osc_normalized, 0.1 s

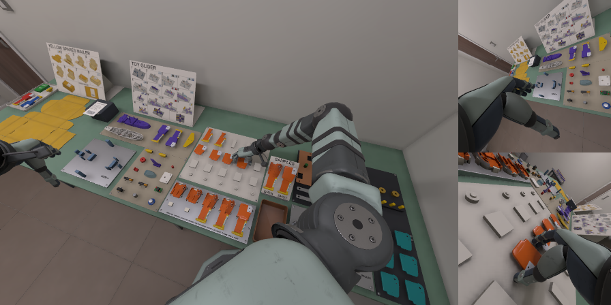R 478 -339 13, 1 4 -100, 69 72 4, 66, tips 13 0 105, 20 79 105, 5 79 105, -8 34 56. L 520 212 389, 0 0 -100, -100 0 0, 81, tips 13 10 103, 18 -89 104, 3 -89 105, -11 -90 102. Base. Head -31 54. Camera 117 -39 749, 50 -30 -81, -52 -85 0

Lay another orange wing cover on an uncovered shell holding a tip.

[0.000, 0.000, 0.000, 0.000, 0.000, 0.000, -0.44, 0.000, 0.000, 0.000, 0.000, -0.006, 0.000, 0.000, -0.006, 0.000, 0.000, 0.000, 0.000, 0.000, 0.000, 0.000, 0.000, 0.000, 0.000, -1.00, 0.000, 0.000, 0.000, 0.000, 0.000, 0.000, 0.000, 0.000, 0.000, 0.000, 0.000, 0.000, 0.000, 0.000, 0.000, 0.000, 0.000]
